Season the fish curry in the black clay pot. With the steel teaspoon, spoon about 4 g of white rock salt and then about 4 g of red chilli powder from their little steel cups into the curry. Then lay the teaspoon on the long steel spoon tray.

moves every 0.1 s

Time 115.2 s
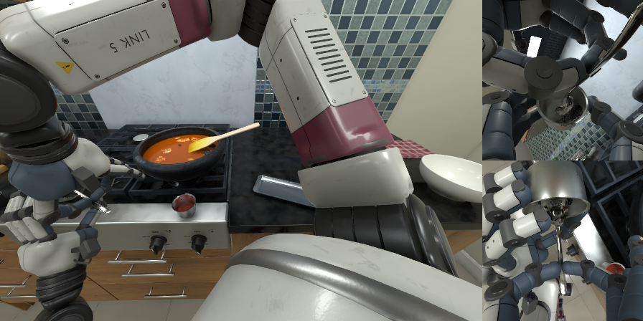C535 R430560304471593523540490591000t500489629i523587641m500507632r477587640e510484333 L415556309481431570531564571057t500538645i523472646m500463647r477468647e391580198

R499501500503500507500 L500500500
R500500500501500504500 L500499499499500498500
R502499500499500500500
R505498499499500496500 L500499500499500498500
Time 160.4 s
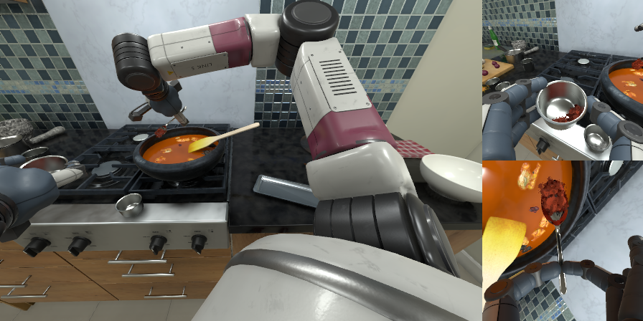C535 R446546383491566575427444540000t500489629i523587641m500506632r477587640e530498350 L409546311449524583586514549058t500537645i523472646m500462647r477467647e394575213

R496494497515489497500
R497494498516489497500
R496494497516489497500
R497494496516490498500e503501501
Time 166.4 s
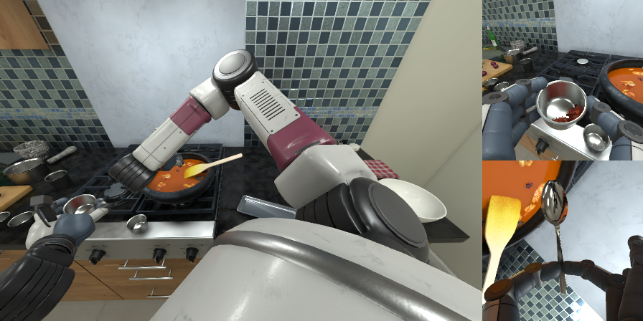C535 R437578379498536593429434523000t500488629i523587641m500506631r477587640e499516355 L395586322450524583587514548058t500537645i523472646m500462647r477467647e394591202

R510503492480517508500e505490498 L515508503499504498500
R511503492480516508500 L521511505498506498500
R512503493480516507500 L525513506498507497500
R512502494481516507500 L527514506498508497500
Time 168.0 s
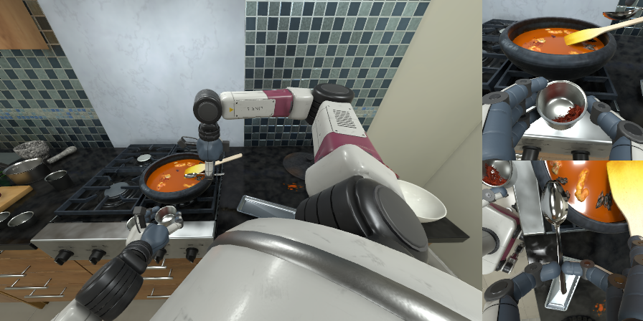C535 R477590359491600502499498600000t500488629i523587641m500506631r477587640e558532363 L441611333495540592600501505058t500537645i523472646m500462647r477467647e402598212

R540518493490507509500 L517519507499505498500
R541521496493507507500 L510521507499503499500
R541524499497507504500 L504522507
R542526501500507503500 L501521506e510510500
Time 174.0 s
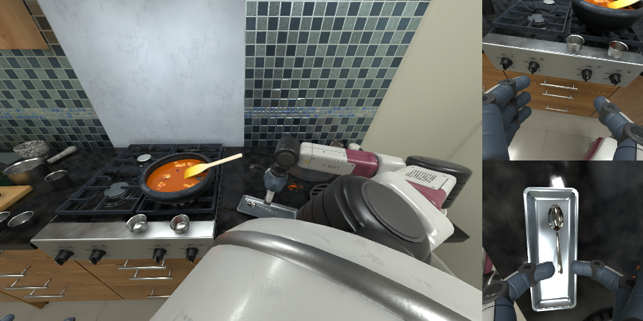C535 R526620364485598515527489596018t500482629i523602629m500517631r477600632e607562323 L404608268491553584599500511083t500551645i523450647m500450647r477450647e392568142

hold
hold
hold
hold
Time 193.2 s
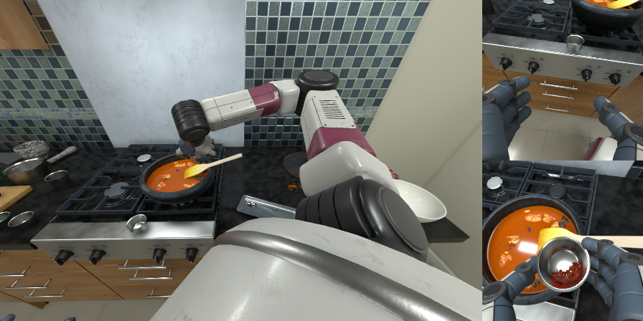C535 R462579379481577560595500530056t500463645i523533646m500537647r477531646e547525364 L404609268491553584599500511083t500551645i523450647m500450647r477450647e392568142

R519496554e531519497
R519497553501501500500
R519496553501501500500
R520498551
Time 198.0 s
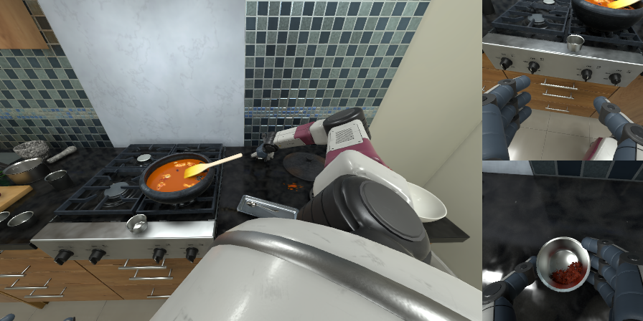C535 R528632452486577562598500522056t500463645i523533646m500537647r477531646e573547358 L404608268491553584599500511083t500551645i523450647m500450647r477450647e392568142

hold
hold
hold
hold
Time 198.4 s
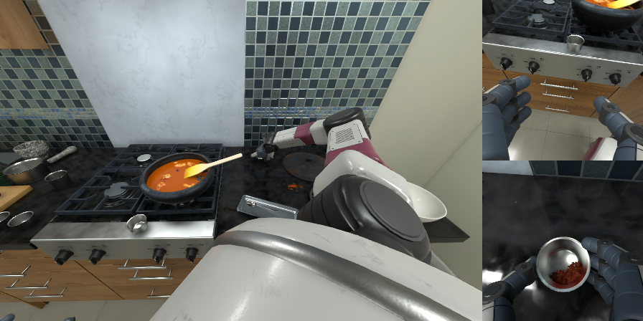C535 R528632452486577562598500522056t500463645i523533646m500537647r477531646e573547358 L404608268491553584599500511083t500551645i523450647m500450647r477450647e392568142

hold
hold
hold
hold
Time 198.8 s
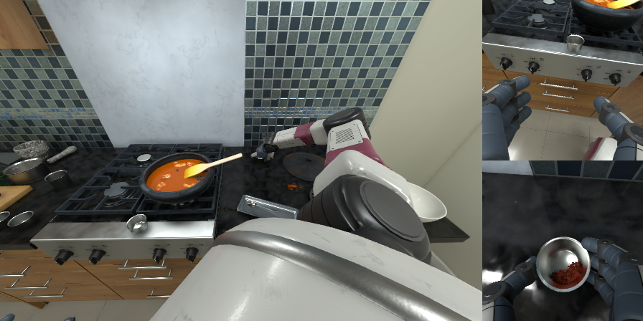C535 R528632452486577562598500522056t500463645i523533646m500537647r477531646e573547358 L404608268491553584599500511083t500551645i523450647m500450647r477450647e392568142

hold
hold
hold
hold
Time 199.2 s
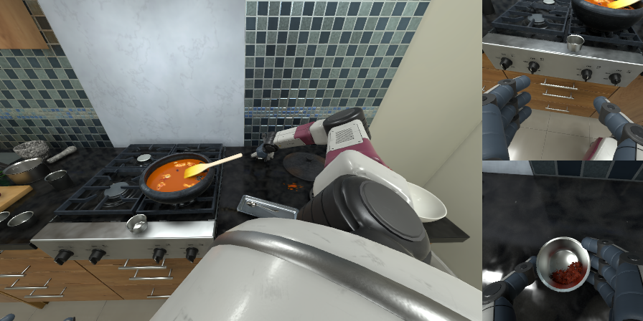C535 R528632452486577562598500522056t500463645i523533646m500537647r477531646e573547358 L404608268491553584599500511083t500551645i523450647m500450647r477450647e392568142

hold
hold
hold
hold
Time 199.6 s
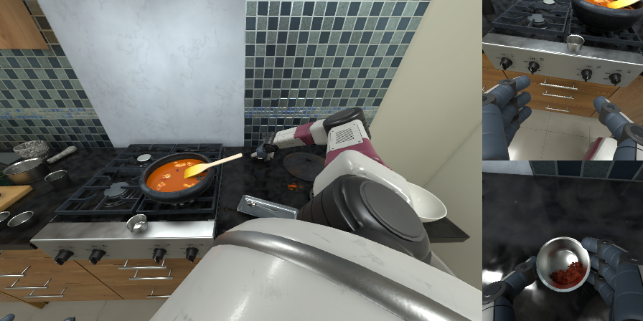C535 R528632452486577562598500522056t500463645i523533646m500537647r477531646e573547358 L404608268491553584599500511083t500551645i523450647m500450647r477450647e392568142

hold
hold
hold
hold
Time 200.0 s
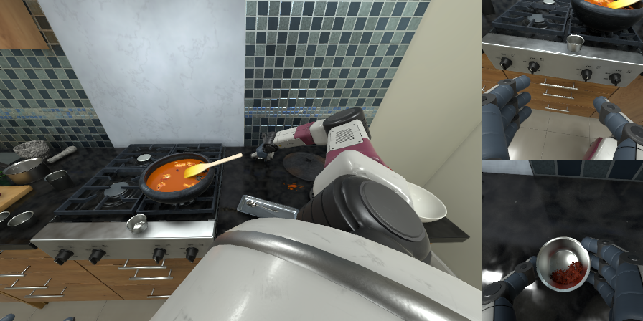C535 R528632452486577562598500522056t500463645i523533646m500537647r477531646e573547358 L404608268491553584599500511083t500551645i523450647m500450647r477450647e392568142

hold
Rt500506499i500497500m500496500r500498500
Rt500501500i500499500m500499500r500499500
Rt500499500i500501500m500501500r500501500
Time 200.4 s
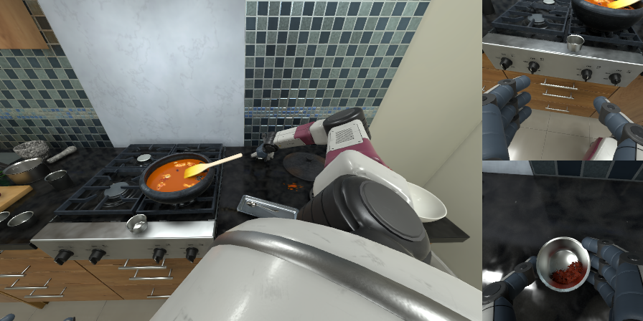C535 R528632452486577562598500522057t500462645i523533647m500537647r477531646e573547358 L404608268491553584599500511083t500551645i523450647m500450647r477450647e392568142

Rt500497500i500503500m500503500r500503500
Rt500496500i500504500m500504500r500504500
Rt500493500i500509500m500507500r500510500
Rt500490500i500512500m500509500r500514500
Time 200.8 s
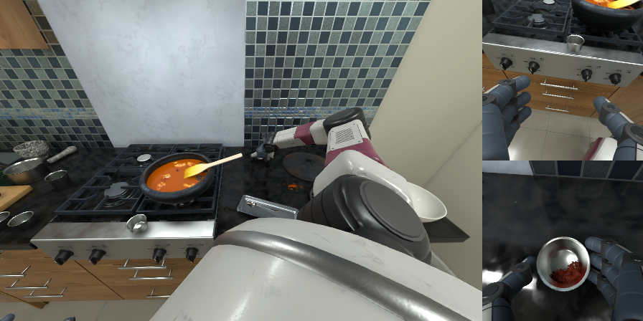C535 R528632452486577562598500522068t500457645i523540647m500543647r477538646e573547358 L404608268491553584599500511083t500551645i523450647m500450647r477450647e392568142

Ri500510500
hold
Rr500503500
hold
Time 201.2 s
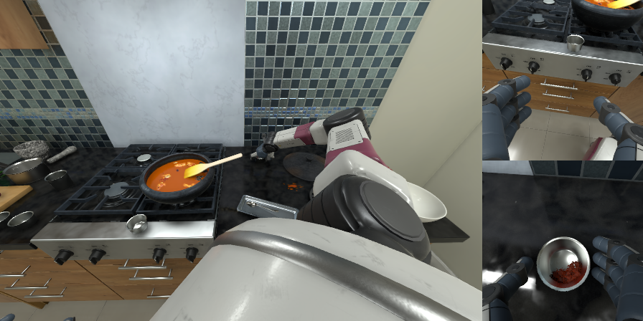C535 R528632452486577562598500522079t500451645i523547647m500548647r477547646e573547358 L404608268491553584599500511083t500551645i523450647m500450647r477450647e392568142

Ri500501500
hold
hold
hold
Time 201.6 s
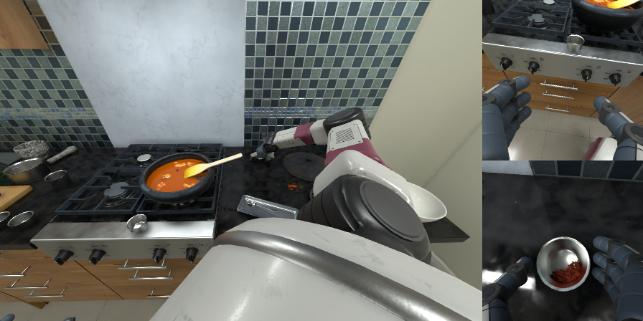C535 R528632452486577562598500522080t500451645i523548647m500548647r477547647e573547358 L404608268491553584599500511083t500551645i523450647m500450647r477450647e392568142

hold
R500498500
R500494500
R500488500
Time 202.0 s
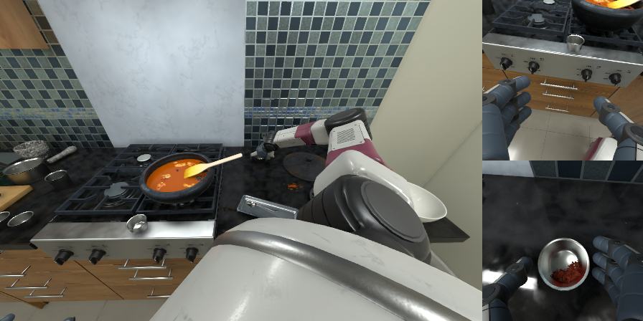C535 R528631452486577562598499522080t500451645i523548647m500548647r477547647e574547358 L404608268491553584599500511083t500551645i523450647m500450647r477450647e392568142

R500479500
R497471498
R492467494
R483466488500499501500
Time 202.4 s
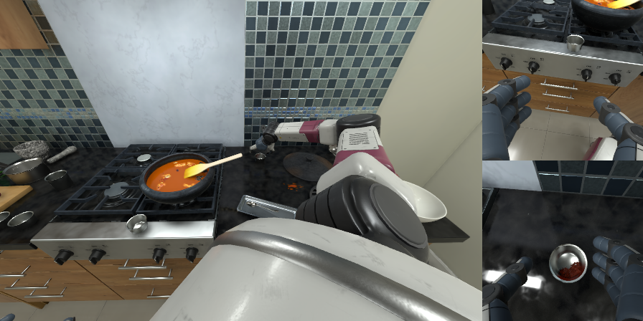C535 R526618450486577562598500522080t500451645i523548647m500548647r477547647e580549354 L404608268491553584599500511083t500551645i523450647m500450647r477450647e392568142

R473467481499499501500
R466468476499499501500
R463467473499499500500
R462467473498499500500
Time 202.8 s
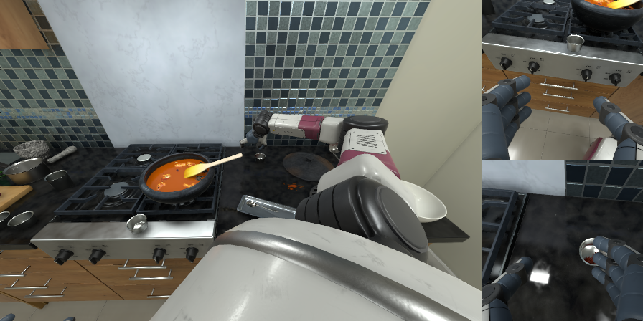C535 R511604439485578561597501523080t500451645i523548647m500548647r477547647e581549353 L404608268491553584599500511083t500551645i523450647m500450647r477450647e392568142

R462468473498498501500
R462469473498498501500
R462469472
R461470471498499500500
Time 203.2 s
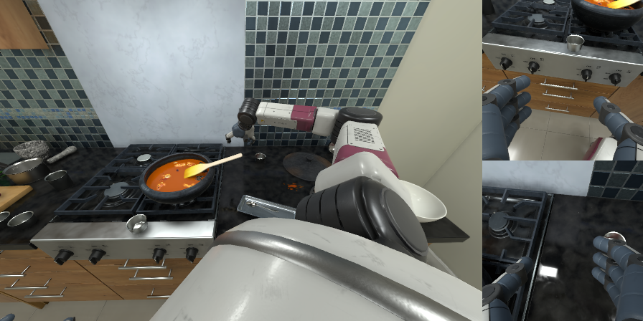C535 R495590427483579559597502525080t500451645i523548647m500548647r477547647e577545356 L404608268491553584599500511083t500551645i523450647m500450647r477450647e392568142

R462473470
R463476468499498501500
R463479466
R464483465499498500500e477484509
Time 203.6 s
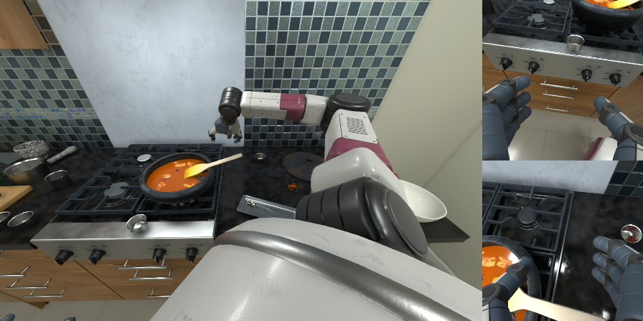C535 R479580413481579558596503527080t500451645i523548647m500548647r477547647e569538360 L404608268491553584599500511083t500551645i523450647m500450647r477450647e392568142

R464487463e474485509
R464491461500498500500
R464494459
R464497458500498500500
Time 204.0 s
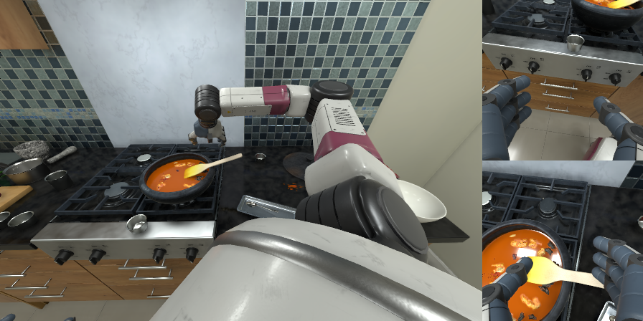C535 R464577396480579558596503529080t500451645i523548647m500548647r477547647e557531363 L404609268491553584599500511083t500551645i523450647m500450647r477450647e392568142

R464499456500498500500
R465501456500498500500
R465501455501498500500
R465502455501498499500
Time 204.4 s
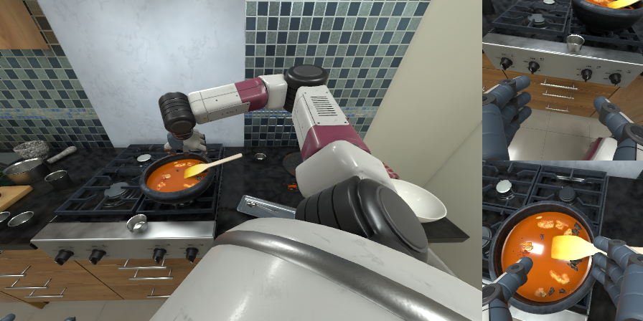C535 R449577377479578558595502532080t500451645i523548647m500548647r477547647e540522364 L404608268491553584599500511083t500551645i523450647m500450647r477450647e392568142

R465502455500498499500e452487497
R465501455500498500500e451490494
R465501455501498500500
R465501455501498500500
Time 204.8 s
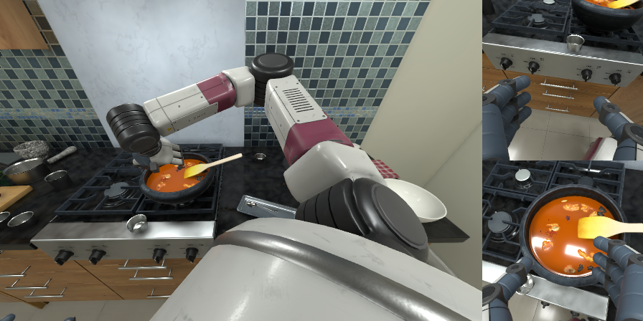C535 R434578357478578559594501534080t500451645i523548647m500548647r477547647e518517361 L404609268491553584599500511083t500551645i523450647m500450647r477450647e392568142

R465502455501497500500
R467504457
R469508460500498500500e454501480
R471515466500498500500e459507482
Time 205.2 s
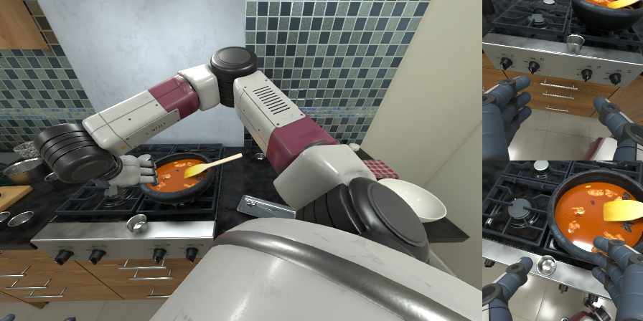C535 R420580339477577559593500537080t500451645i523548647m500548647r477547647e497514353 L404608268491553584599500511083t500551645i523450647m500450647r477450647e392568142

R475524473e464512484
R481534481500499500500e469519487
R486543489
R489548494500499500500
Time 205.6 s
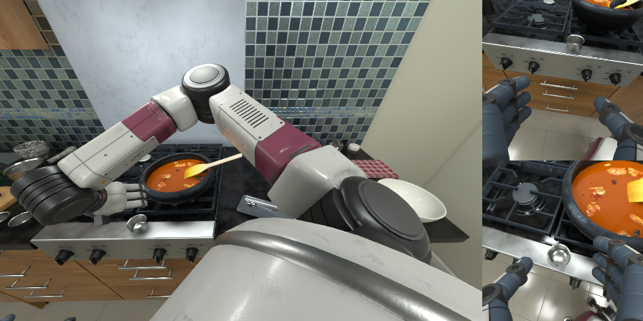C535 R412596332477577559593499538080t500451645i523548647m500548647r477547647e483522347 L404609268491553584599500511083t500551645i523450647m500450647r477450647e392568142

R491548497
R493540498500499501500
R496528499500499501500
R498516500
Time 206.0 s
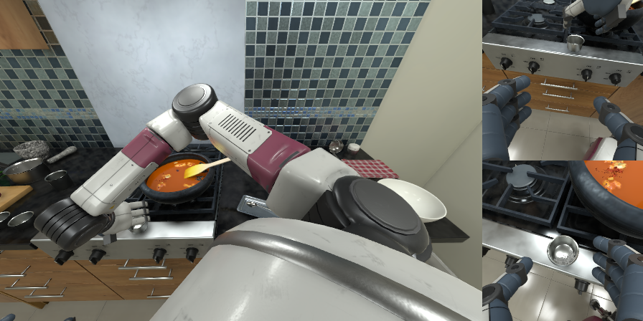C535 R410611331476577559592500538080t500451645i523548647m500548647r477547647e477531345 L404609268491553584599500511083t500551645i523450647m500450647r477450647e392568142

hold
R500501500
hold
hold
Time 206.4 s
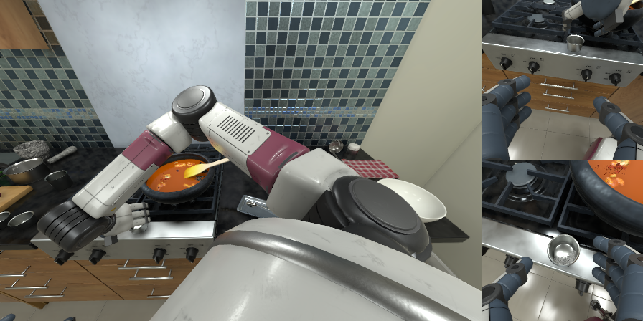C535 R410612331475577559592500539080t500451645i523548647m500548647r477547647e477532345 L404609268491553584599500511083t500551645i523450647m500450647r477450647e392568142

hold
hold
hold
hold
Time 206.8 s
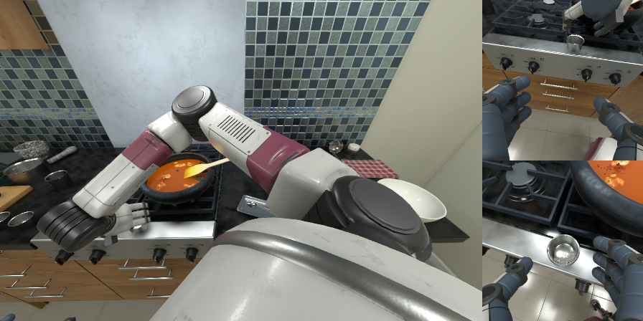C535 R410612331475577559592500539080t500451645i523548647m500548647r477547647e477532345 L404609268491553584599500511083t500551645i523450647m500450647r477450647e392568142

hold
hold
hold
hold
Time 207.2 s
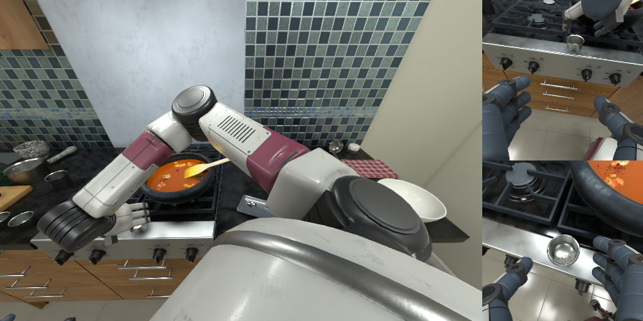C535 R410612331475577559592500539080t500451645i523548647m500548647r477547647e477532345 L404609268491553584599500511083t500551645i523450647m500450647r477450647e392568142

hold
hold
hold
hold
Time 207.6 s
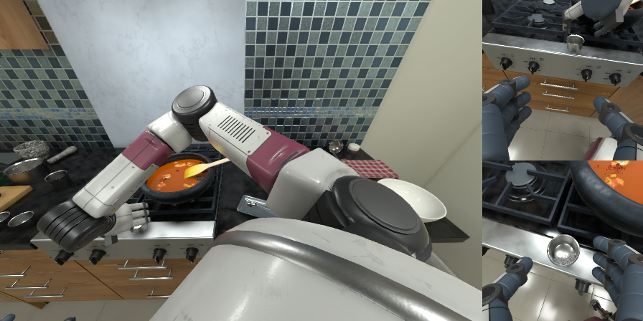C535 R410612331475577559592500539080t500451645i523548647m500548647r477547647e477532345 L404609268491553584599500511083t500551645i523450647m500450647r477450647e392568142

hold
hold
hold
hold
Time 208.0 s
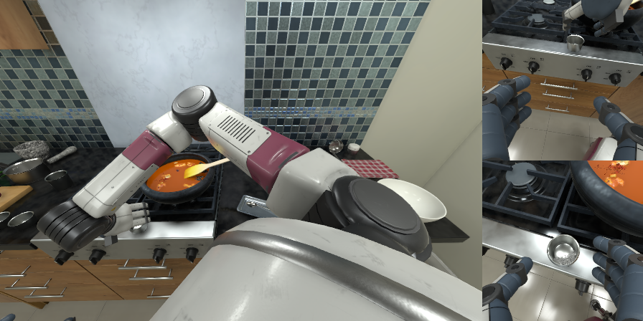C535 R410612331475577559592500539080t500451645i523548647m500548647r477547647e477532345 L404609268491553584599500511083t500551645i523450647m500450647r477450647e392568142

hold
hold
R499503502
R498506505
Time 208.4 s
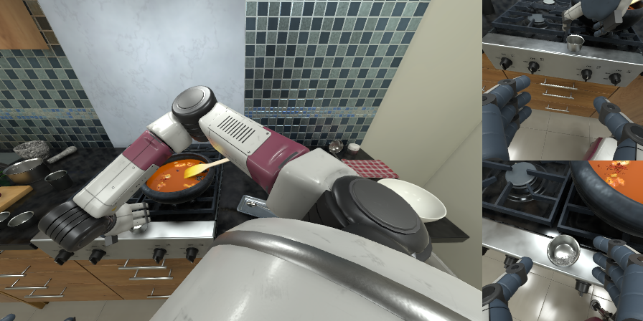C535 R409613332475577559592500539080t500451645i523548647m500548647r477547647e477532345 L404609268491553584599500511083t500551645i523450647m500450647r477450647e392568142

R497512510
R496517513
R496519513
R496519511
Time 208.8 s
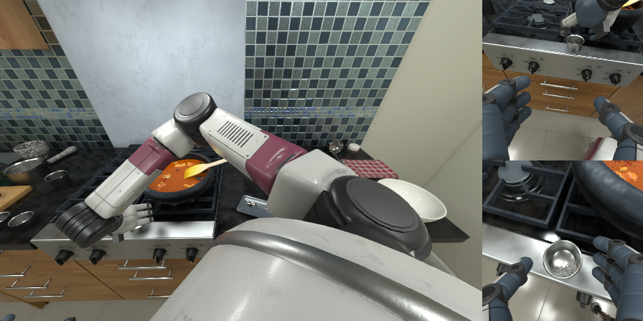C535 R408620337476577559592500539080t500451645i523548647m500548647r477547647e477536346 L404609268491553584599500511083t500551645i523450647m500450647r477450647e392568142

R498519507
R499517503
R500516501
R500513500
